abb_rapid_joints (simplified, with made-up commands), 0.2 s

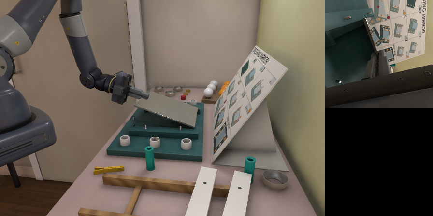R joints -5 56 113 70 -68 77, 477 -159 110, 45 -83 -32, 20 -25 95, 4. Torso joints 535. Base. Camera -58 -734 375, 68 63 -37, 66 -75 -5
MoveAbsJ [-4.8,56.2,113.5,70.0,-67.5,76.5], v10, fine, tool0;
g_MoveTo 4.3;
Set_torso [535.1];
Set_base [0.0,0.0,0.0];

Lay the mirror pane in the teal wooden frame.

MoveAbsJ [-4.7,56.3,113.9,69.0,-67.8,78.5], v20, fine, tool0;
g_MoveTo 0.0;
Set_base [0.0,-0.1,0.0];
